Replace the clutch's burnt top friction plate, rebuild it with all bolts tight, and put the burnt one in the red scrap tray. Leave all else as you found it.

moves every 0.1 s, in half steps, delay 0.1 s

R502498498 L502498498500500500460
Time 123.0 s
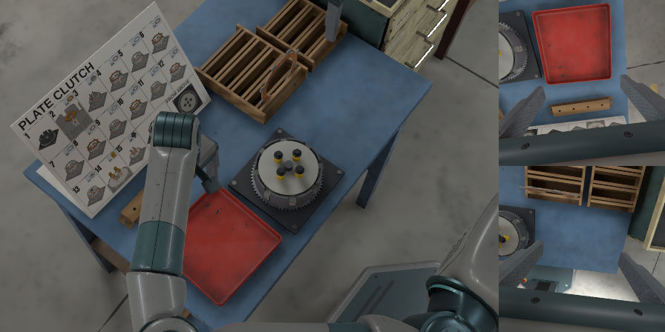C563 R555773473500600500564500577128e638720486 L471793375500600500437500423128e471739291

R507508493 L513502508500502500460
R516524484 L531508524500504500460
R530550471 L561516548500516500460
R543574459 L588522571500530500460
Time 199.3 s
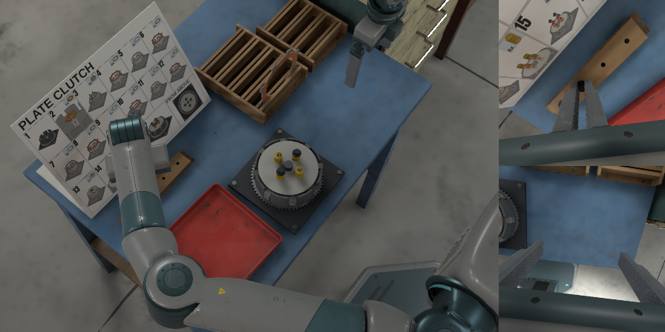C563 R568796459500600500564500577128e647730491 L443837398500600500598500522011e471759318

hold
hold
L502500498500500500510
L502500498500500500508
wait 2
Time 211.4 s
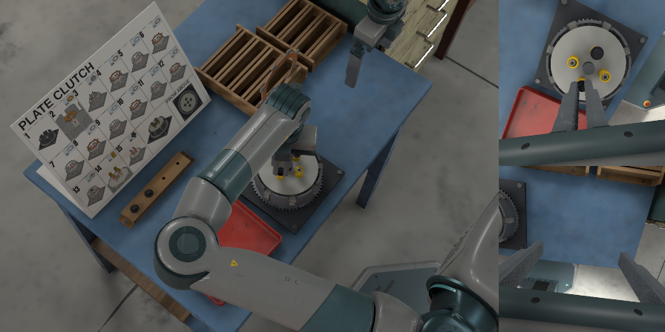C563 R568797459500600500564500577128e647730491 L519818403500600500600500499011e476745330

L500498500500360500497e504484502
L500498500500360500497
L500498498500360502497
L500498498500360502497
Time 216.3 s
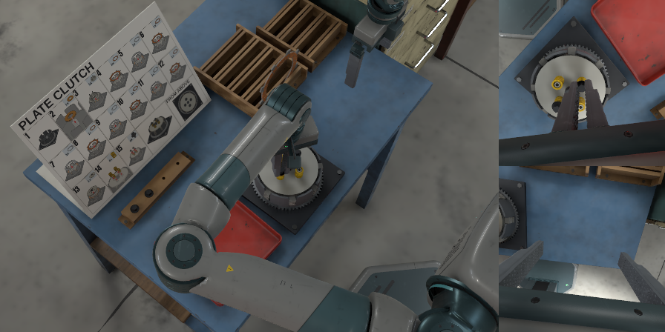C563 R568797459500600500564500577128e647729491 L519818403500600500408500462011e475753330

L500498498500368500500
L500498498500368500500e500488498
L500498498500368500500
L500498498500366500500
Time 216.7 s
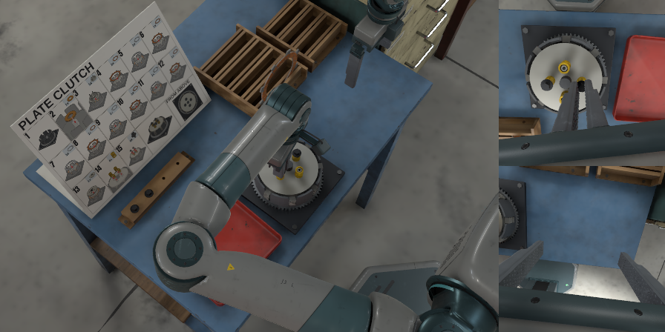C563 R568797459500600500564500577128e647729491 L519818403500600500452500412011e475751330

L500498498500366500500
L500498498500366500500
L500498498500368500500e502486500
L500498498500368500500
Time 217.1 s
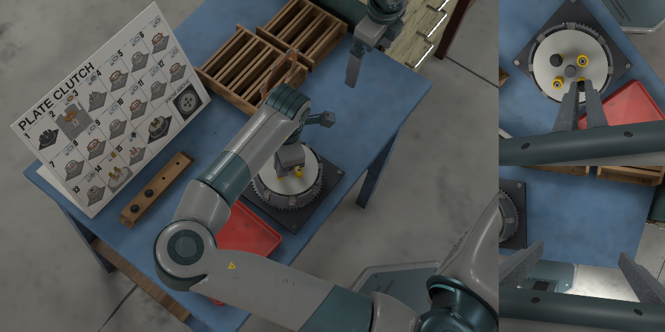C563 R568797459500600500564500577128e647729491 L518818403500600500538500407011e475749330

L500498498500368502500
L500498498500366502500
L500498498500366502500
L500498498500366500500e502482498
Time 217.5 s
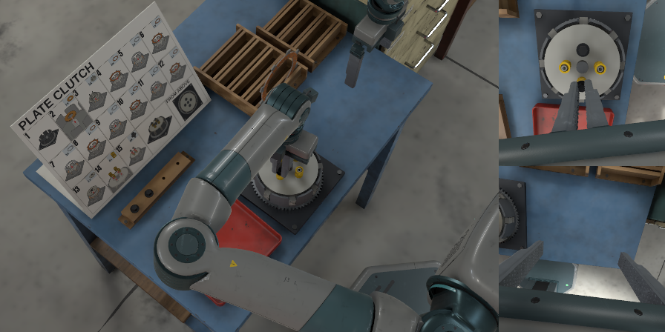C563 R568797459500600500564500577128e647729491 L519818403500600499592500461011e476746330

L500498498502368500500
L500498498500368500500
L500498498500368502500
L500498498500366502500
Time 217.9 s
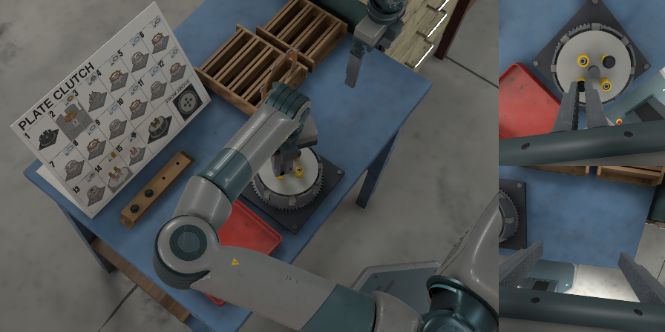C563 R568797459500600500564500577128e647729491 L519818403501600500593500538011e476743330

L500498498500366502500
L500498498500366500500e504482500
L500498498500368500500
L500498498500368500500
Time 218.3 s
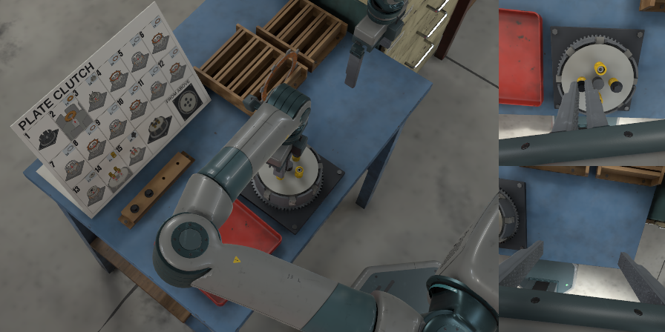C563 R568797459500600500564500577128e647729491 L519818403500600500539500592011e477741330

L500498498500368502500
L500498498500374500500
L500498498500410500500
L500498498500452500500
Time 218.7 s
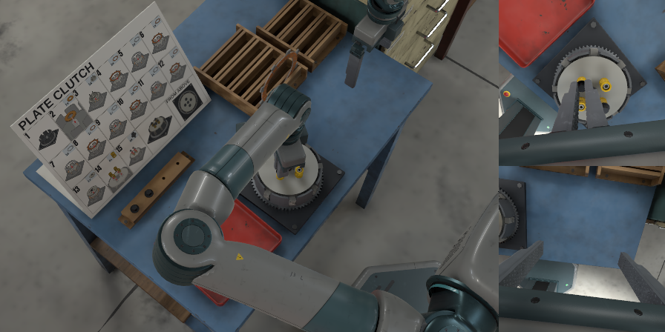C563 R568797460500600500564500577128e647729491 L519818403500600500463500593011e477737330

hold
hold
hold
L500498498500514500510
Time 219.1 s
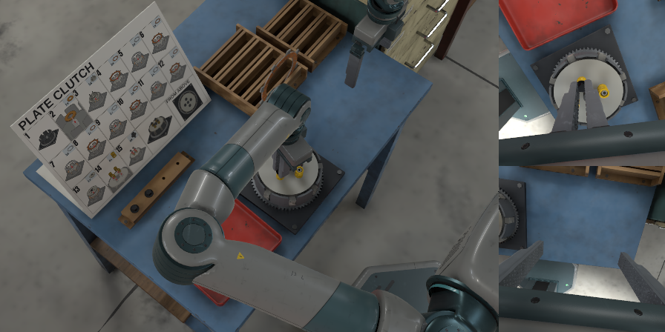C563 R568797459500600500564500577128e647729491 L519818403500600500444500583011e478737330

L500498498500532500507e500502502
L500498498500570500500
L500498498500604500500
L500498498500630500500
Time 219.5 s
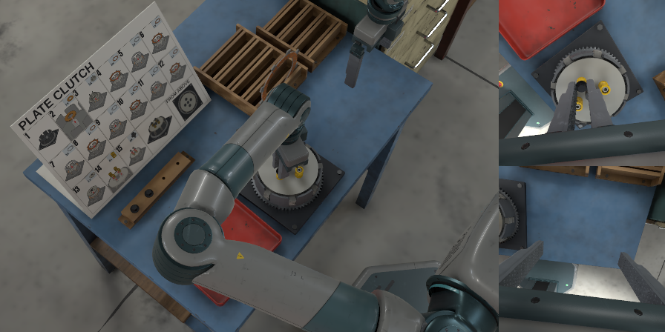C563 R568796459500600500564500577128e647729491 L519818403500600500466500594018e477737330

L500500498500638500500
L500498496500640500500e494520497
L500498496500640500500
L500498496500640500500
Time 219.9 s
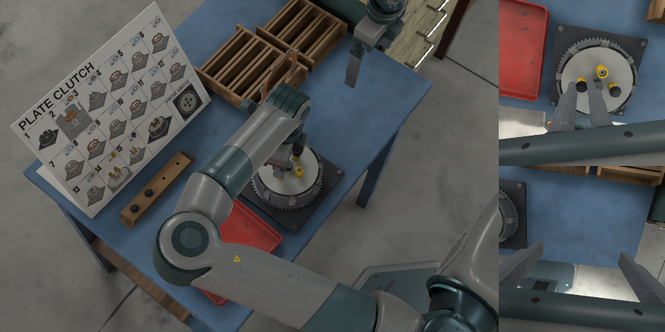C563 R568797459500600500564500577128e647729491 L519818403500600500545500589018e477741330

L500498498502640500500e498518502
L500500498502640500500
L500500498500642500500
L500500498500642500500
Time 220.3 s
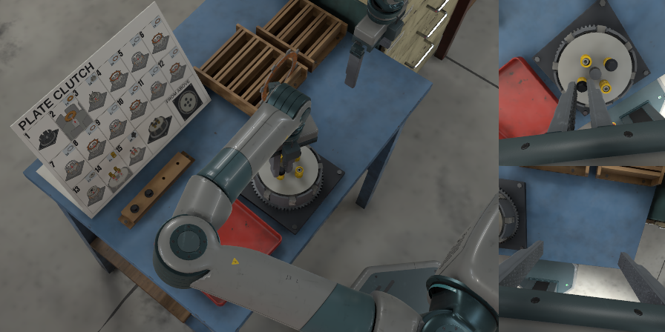C563 R568797460500600500564500577128e647729491 L518818403500600500593500537018e476743330

L502498498500642500500
L502498498500640500500e498516502
L502498496500640500500
L500498498500640500500
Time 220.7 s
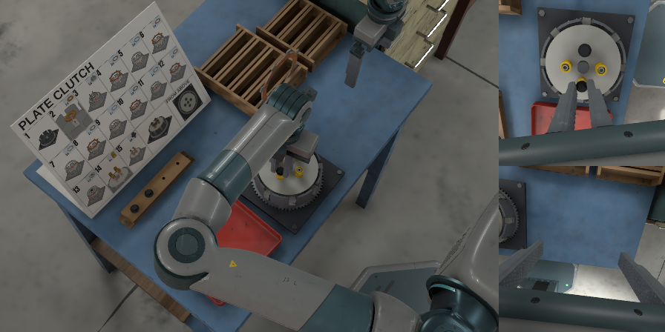C563 R568797459500600500564500577128e647729491 L519818403500600500585500447018e476747330

L500498498500640500500e498514500
L500498498500640500500
L500498498500640500500
L500500498500642500500
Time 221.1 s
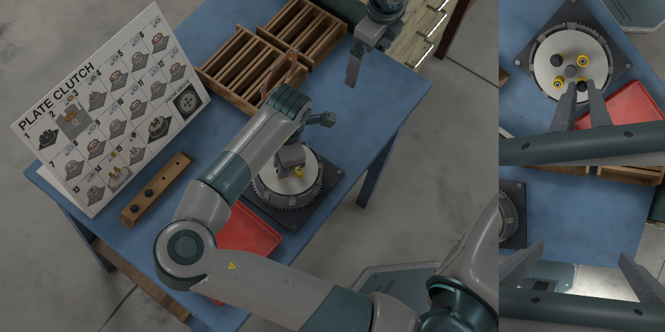C563 R568797459500600500564500577128e647730491 L519818403500600500529500404018e475748330

L500500498500642500500e498512500
L500498498500642500500
L500498498500640500500
L502498498500640500500
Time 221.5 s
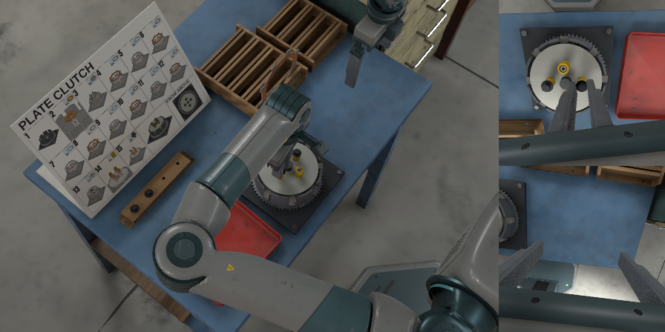C563 R568796459500600500564500577128e647729491 L518818403500600500439500421018e475751330

L500500498500634500500
L500498498500608500500
L500498498500574500500
L500498496500540502500
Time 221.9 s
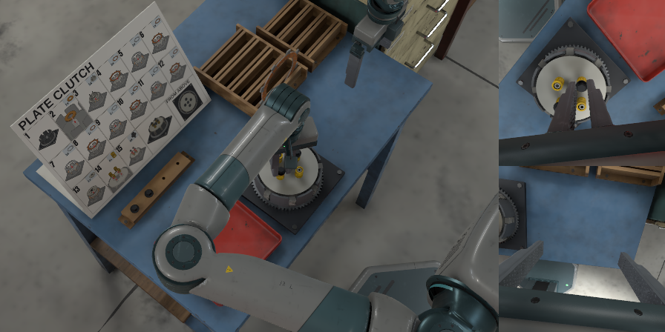C563 R568797459500600500564500577128e647729491 L518818403501600500402501482018e475753330

L502498496500514502491
L502498498500492500500e502492502
L500498498500468500500
L500498498500434500497
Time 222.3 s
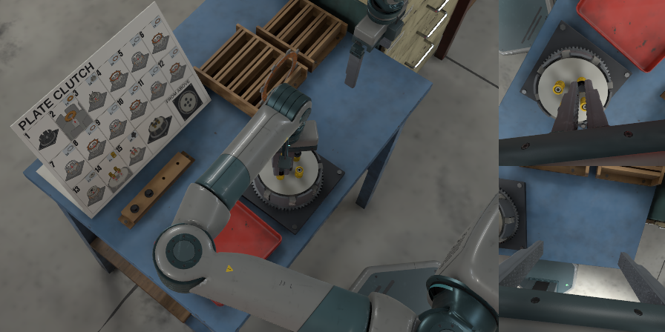C563 R568797459500600500564500577128e647729491 L519818403500600500401500490011e475753331

L500498498500400500497
L500498498500378500497
L500498498500368500497
L500498498500366500497
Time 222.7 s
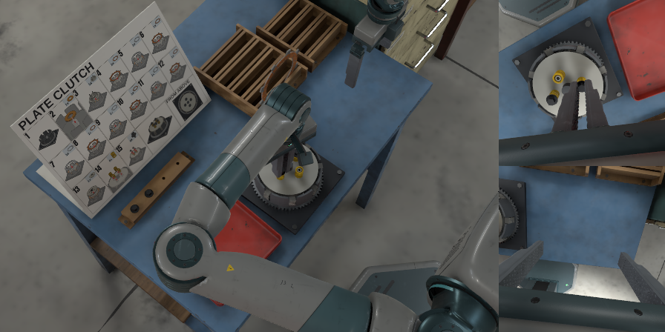C563 R568797459500600500564500577128e647730491 L519818403500600500422500437011e475752330

L500498498500366500497e500486498
L500498498500368500497
L500498498500368502497
L500498498500368502497
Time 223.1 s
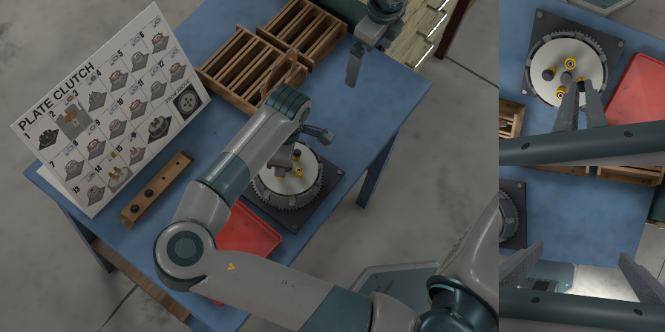C563 R568796459500600500564500577128e647729491 L519818403500600500489500401011e475750330

L500498498500366500497
L500498498500366500500e500490498
L500498498502366500497
L500498498500368502497
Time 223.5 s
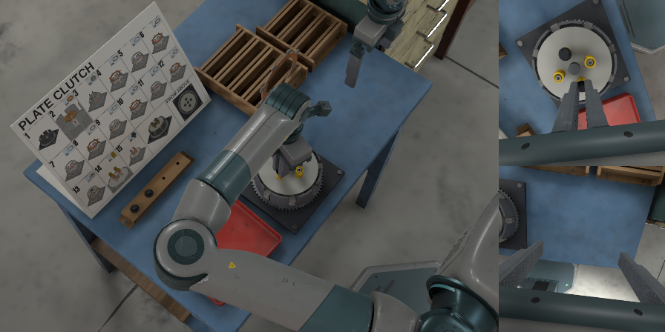C563 R568797459500600500564500577128e647729491 L519818403500600499563499422011e475748330

L500498498500368500497e502482498
L500498498500368500500
L500498498500366500500
L500498498500366502497
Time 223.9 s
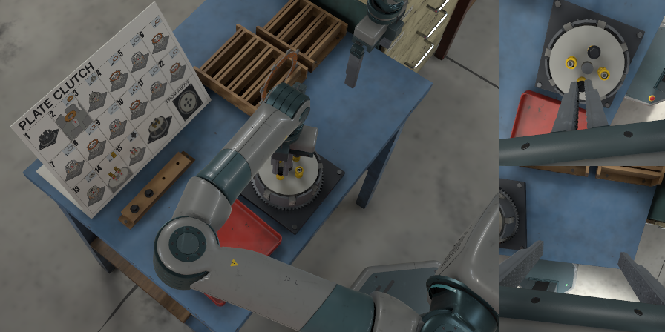C563 R568797459500600500564500577128e647730491 L519818403501600500599499489011e476745330

L500498498500366502497
L500498498500368502500
L500498498500368500500
L500498498500368500497e504482500
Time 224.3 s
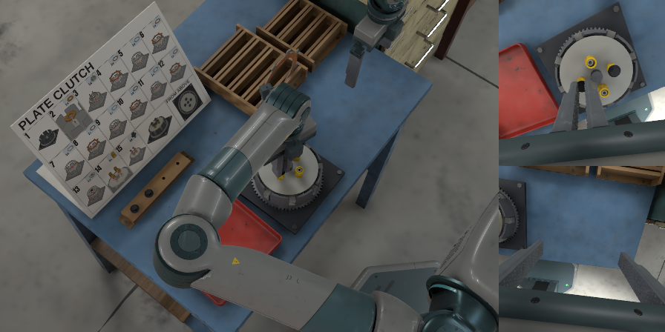C563 R568797459500600500564500577128e647730491 L519818403500600500578500563011e476743330

L500498498500366500497
L500498498500366502497
L500498498500366502497
L500498498500368502497
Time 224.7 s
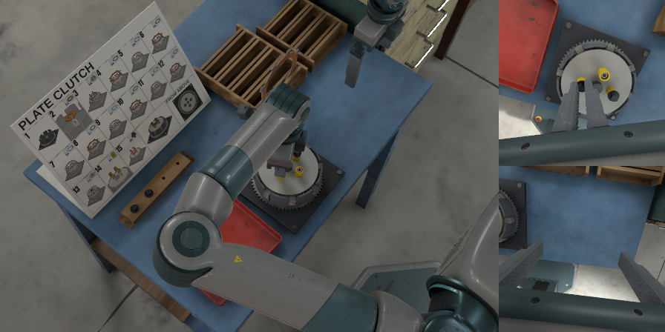C563 R568797459500600500564500577128e647730491 L519818403500600500510500599011e477740330

L500498498500374500500e506480503
L500498498500410500497
L500498498500452500497
L500498498500484500497
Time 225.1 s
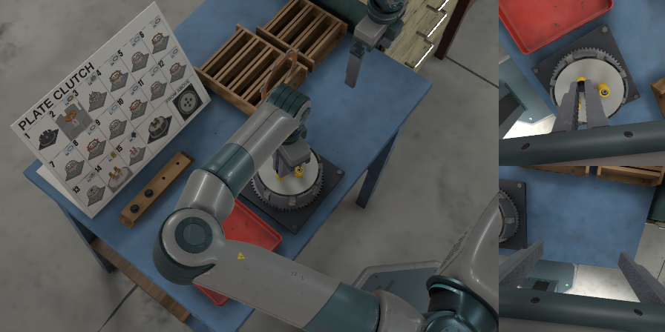C563 R568796459500600500564500577128e647729491 L519818403500600500447500585011e478736330

hold
hold
L500498498500514500510
L500498498500534500507
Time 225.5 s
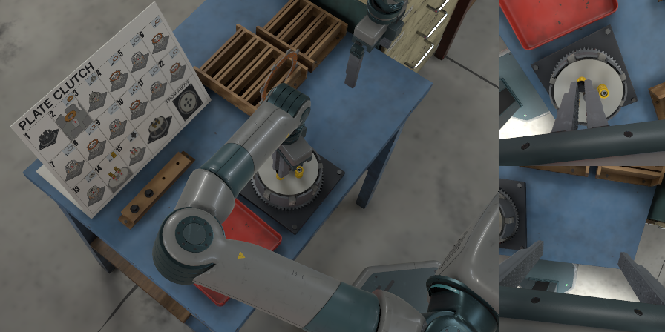C563 R568797459500600500564500577128e647729491 L519818403500600500444500583014e478736330

L500498498500572500500
L500498498500606500500
L502500498500628500500
L500500496500638500500e496522501
